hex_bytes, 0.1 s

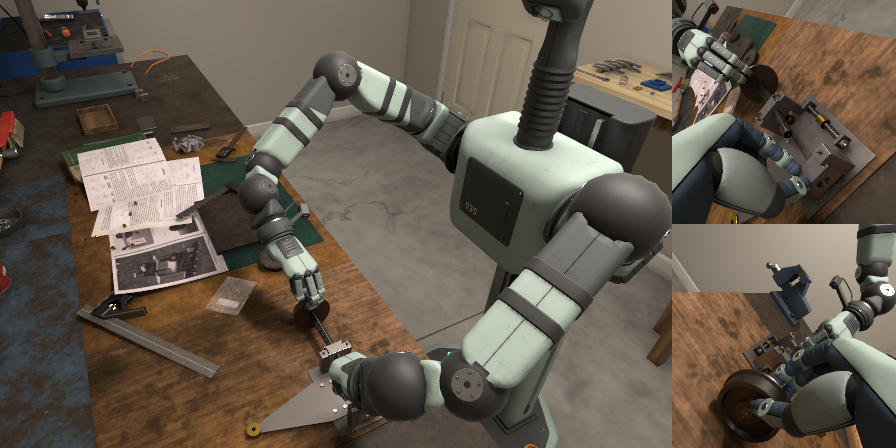R -46 582 553, 13 95 -27, 56 -30 -77, 11, tips 18 28 105, 19 52 104, 5 50 102, -8 34 55. L 32 595 370, -1 100 0, 46 0 -89, 0, tips 15 -29 103, 15 -45 104, 5 -38 53, -9 -36 48. Base. Camera 1544, 0 60 80, 100 0 0

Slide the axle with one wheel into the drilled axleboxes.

7FA803802800800800FFF8008008008008008008008008008008008008018017F9800800800CA17FB8528077FF7A480C8008098148007FA813800800800
